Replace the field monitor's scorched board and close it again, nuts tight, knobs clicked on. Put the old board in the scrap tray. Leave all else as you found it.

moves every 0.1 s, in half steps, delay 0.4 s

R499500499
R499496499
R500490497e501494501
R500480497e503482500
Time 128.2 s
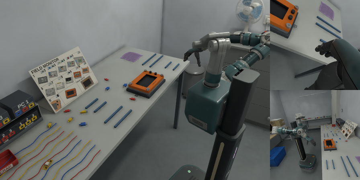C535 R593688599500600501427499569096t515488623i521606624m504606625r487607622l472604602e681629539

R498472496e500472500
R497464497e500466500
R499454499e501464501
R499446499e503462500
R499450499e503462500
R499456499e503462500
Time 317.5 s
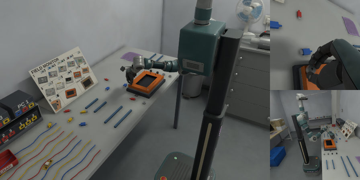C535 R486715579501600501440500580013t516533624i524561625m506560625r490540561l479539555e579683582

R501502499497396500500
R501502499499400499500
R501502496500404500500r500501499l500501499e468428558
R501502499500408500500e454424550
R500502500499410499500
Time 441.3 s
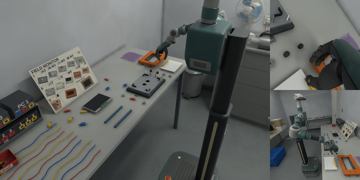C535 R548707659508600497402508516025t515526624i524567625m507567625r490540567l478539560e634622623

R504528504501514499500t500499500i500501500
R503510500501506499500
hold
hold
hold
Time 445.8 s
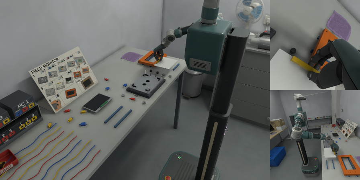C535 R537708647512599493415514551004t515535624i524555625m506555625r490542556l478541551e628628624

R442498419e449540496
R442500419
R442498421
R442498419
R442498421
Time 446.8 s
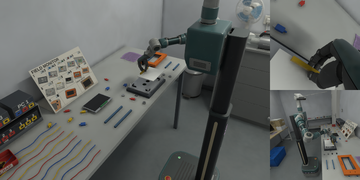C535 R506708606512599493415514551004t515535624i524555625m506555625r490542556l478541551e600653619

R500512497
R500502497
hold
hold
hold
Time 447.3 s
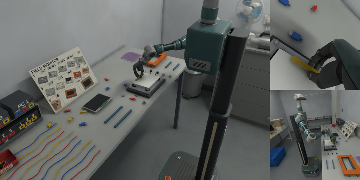C535 R501716599512599493415514551004t515535624i524555625m506555625r490542556l478541551e595657615

R500502497
R499504499503500500500
R499506499504498501500
R500506497
R500506497
R500506497
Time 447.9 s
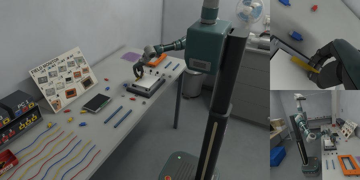C535 R501716599512599494415514551004t515535624i524555625m506555625r490542556l478541551e595657615

R500504497
R503504497
hold
hold
hold
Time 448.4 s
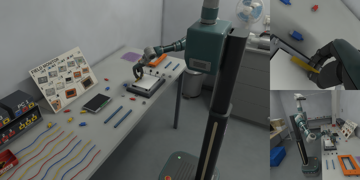C535 R500718599512599495415513551004t515535624i524555625m506555625r490542556l478541551e595658615

R500502497
R500504497
R500506497
R500504497
R501502499
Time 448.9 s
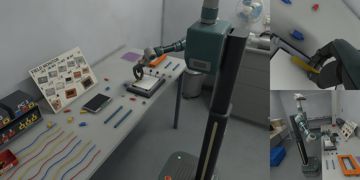C535 R501719599512599495415513551004t515535624i524555625m506555625r490542556l478541551e595658615

hold
hold
R500498497
Rt502516494i498492497m499492496r500501500
Rt501506499i499497499m500497499
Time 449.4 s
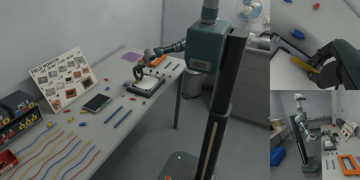C535 R501720599512599495415513551004t515535624i524555625m506555625r490542556l478541551e595659614

Rt500499500i500501500m500501500r500499500
Rt500499500i500501500r500499500
Rt500499500i500502500m500502500
Rt500498500i500502500m500503500
Rt500495500i500507500m500507500r500500501l500500501
Rt500495500i500508500m500507500r500498503l501498503
Rt500498500m500506500r500499506l501498505
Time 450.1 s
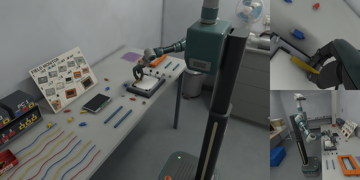C535 R500720599512599495415513551009t515532624i524557626m506557625r490542556l478541551e595659614

Rr500499504l500499503
Rr500500503l500500502
Rr500500502l500500502
Rr500500502
Rr500500502l501500502
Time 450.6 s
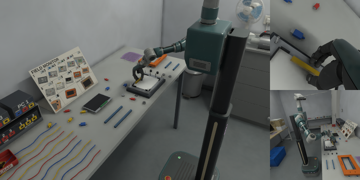C535 R500720599512599495415513551022t515528624i524565626m506565625r490540561l478539556e595659614

Rr500500502l501500502
R500494497i500499500r500500502
R501470499503502503500t500501500m500499500r500500502l500500501
R498444493503502506500
R483436474505500510500
R463446449508498512500
R445468430509500514500e447520478
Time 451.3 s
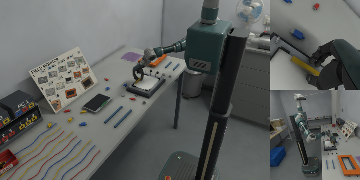C535 R500716599510599496415511552021t515529624i524564626m506565625r490540566l479539559e595658615

R438488420509500514500
R436498419508500512500
R436500419508500512500
R436498419509500514500e433528449
R438498417509500514500e434522447
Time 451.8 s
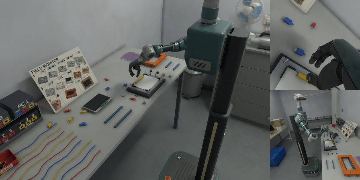C535 R490707586500600502414499551020t515529624i524564626m506565625r490540566l479539559e586661611

R436500419506500514500e436518443
R436500419506500514500e437516439
R436500419508500512500e438512434
R438498417509498514500e440508433
R438500417508498515500e442504430
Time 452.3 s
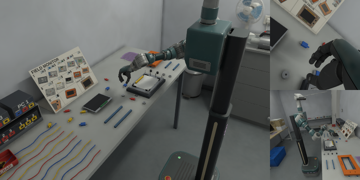C535 R470707563488599509415485551020t515529624i524564626m506565625r490540566l479539559e568669596

R436502419508500515500e444500426
R438512420508500515500e448498421
R444526426508500515500e449490428
R461550445508500515500e460484449
R478564468509500514500e472486466
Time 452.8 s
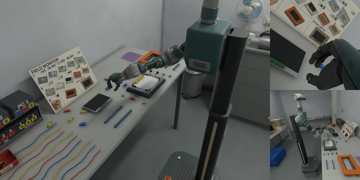C535 R455708545477596515418473549020t515529624i524564626m506565625r490540566l479539559e552670577

R491552486505498510500e485494478
R497528494e494498489
R501510496500500503500
hold
hold
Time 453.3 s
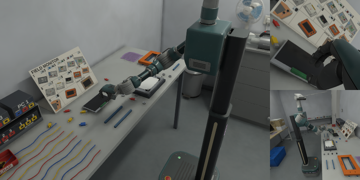C535 R444720533465591521422459547020t515529624i524564626m506565625r490540566l479539559e543668564

R501498501
hold
hold
hold
R501500501
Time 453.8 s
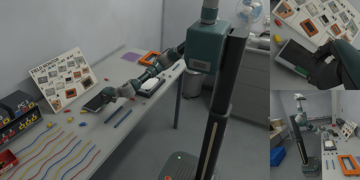C535 R444721532465591522422459547020t515529624i524564626m506565625r490540566l479539559e543668563

hold
hold
hold
R500510500
R500520500500498500500
R500520500
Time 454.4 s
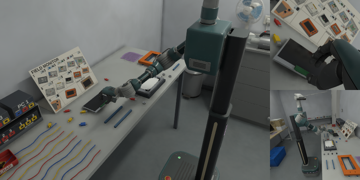C535 R444721533465591522422459547020t515529624i524564626m506565625r490540566l479539559e543668564

R500516500
R501514499
R503512497
R501508499
hold
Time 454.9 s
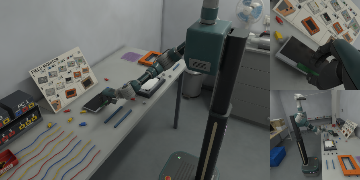C535 R444725533465591521422459546020t515529624i524564626m506565625r490540566l479539559e543669562

hold
Rt500502500i500496500m500498500
Rt500505500i500494500m500496500
Ri500494500m500496500
Rt500504500i500494500m500496500
Rt500504500i500499499m500496500
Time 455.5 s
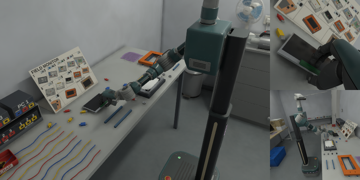C535 R444727533465591521422459546020t515529624i524564626m506564625r490540566l479539559e544669561

Rt500504500m500496500
Rt500503499i499495499m500499500
Rt501511496i498490498m500496498r500500498l500500498
Rt502518493i497487496m500492495r500500497l501500497
Rt502520492i497487495m499490495r500500497
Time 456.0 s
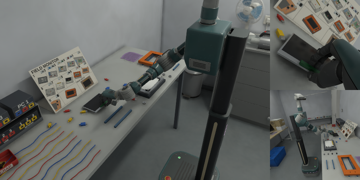C535 R444727533465591521422459546009t515535625i524559626m506559625r490540566l479539559e543669561

Rt502520492i497487495r500500497l501501497
Rr500500497
Ri498487495m500491496r500500497l500500498
Rr500500497l500500498
hold
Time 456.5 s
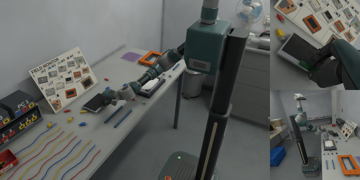C535 R444727533465591521422459546004t515537624i524557626m506558625r490540563l479539557e544669561

R501492499r500501497l500501498
R501460499
R504426501501500499500e493484534
R526418513500500497500r499501499l500501499e503486555
R551430528e522494570
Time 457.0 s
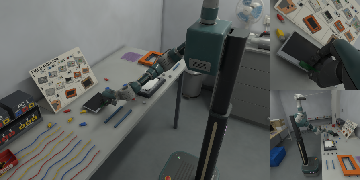C535 R444727533465591521422459547004t515538624i525556626m506557625r490540559l479540553e544669562

R572456543499500499500e542502578
R584478551499502499500i497489496r500502499e557506577
R588494555e565508574
R590500553499500499500e569506570
R590502553500500497500e572502567
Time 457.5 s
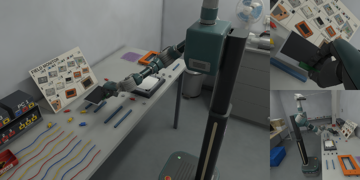C535 R453709538466592521421460546004t515537624i524556626m506558625r490541557l478541551e548667577

R588500552500500497500e572496564
R590500551e574492561
R590500551499500499500e579486559
R590500551e581482554
R587500551500500497500e583476552
